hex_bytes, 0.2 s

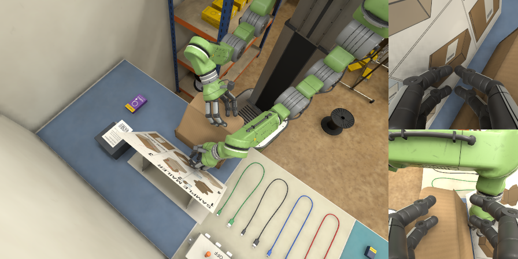R 132 700 358, 42 68 -60, -64 -24 -73, 50, tips 18 -33 146, 18 33 146, -18 34 146, -18 -33 146. L 25 879 253, -52 85 6, 11 0 99, 2, tips 19 9 147, 18 -9 147, -18 -10 147, -18 10 147. Base. Camera 1763, 2 91 41, 100 -2 0

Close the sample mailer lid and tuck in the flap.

78B7598717C27FF7C09908008008008008008008008008008008008007FF82184078A81F8B4FFF8007D58018008188018008318028007CF803800800800
